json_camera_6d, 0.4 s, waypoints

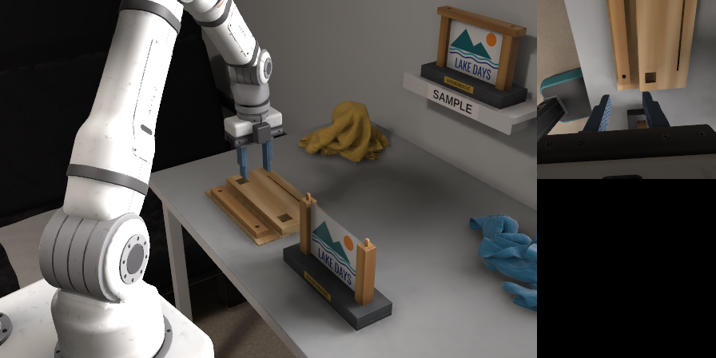R -27 -23 1337, 4 87 49, 86 -28 42, 45. Base. Camera 796, -3 -87 -49
{"arm": {"position": [-0.027, -0.023, 1.337], "rotation": [-0.504, -0.407, 0.762, 0.863, -0.276, 0.423], "gripper": 0.045}, "base": [0.000, 0.000, 0.000]}

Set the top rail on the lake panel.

{"arm": {"position": [-0.053, 0.030, 1.410], "rotation": [-0.504, -0.412, 0.759, 0.863, -0.276, 0.423], "gripper": 0.045}, "base": [0.000, 0.000, 0.000]}
